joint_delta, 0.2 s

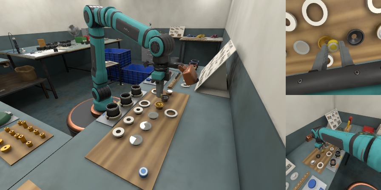R joints 38 7 100 0 73 -19, 582 -403 75, 0 1 -100, 33 95 1, 25. Camera 586 -986 391, -13 86 -49, 99 14 -2

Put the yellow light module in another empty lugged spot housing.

R541448543497512460490
